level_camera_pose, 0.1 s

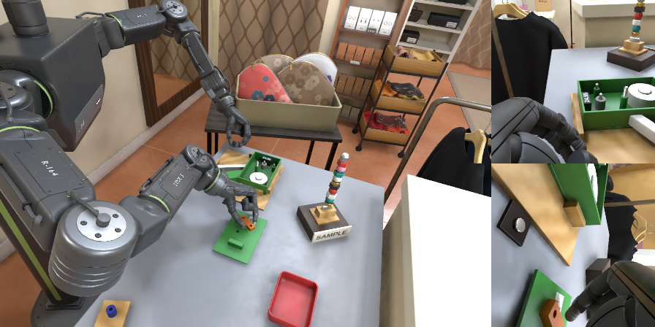R 52 561 478, 38 75 -53, 81 0 58, 12, tips 13 22 104, 13 56 105, 6 38 53, -9 36 47, -19 36 43. L 13 546 781, -8 78 -62, -99 -1 12, 18, tips 13 -24 104, 20 -56 105, 6 -54 105, -8 -36 47, -18 -35 43. Base. Camera 585, 5 63 78, 100 -8 0
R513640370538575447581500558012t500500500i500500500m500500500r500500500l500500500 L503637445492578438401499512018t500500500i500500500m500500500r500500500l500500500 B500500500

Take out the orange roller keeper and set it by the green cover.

R513630370538576447582499558013m500499505r500499503l500499503 L503636445492578438401499512003t502489497i499508498m500504499l501501501
